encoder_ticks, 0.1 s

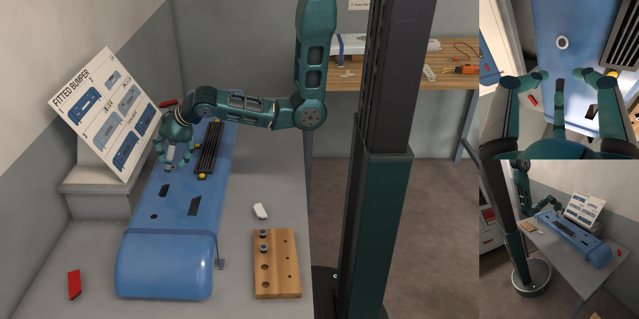R joints -8 -6 114 -26 -60 -136, 466 14 172, 30 5 -95, -84 49 -24, 44, tips 0 -29 152, 30 17 155, -25 14 152. Torso joints 836. Base. Camera 169 988 845, 8 -82 -56, -100 -6 -6
1955,1984,3341,1749,1371,504,44,0,-29,152,30,17,155,-25,14,152,836,0,0,2048

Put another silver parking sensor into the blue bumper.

1832,1906,3395,1614,1381,689,41,0,-29,152,26,14,152,-25,15,152,837,0,0,2048
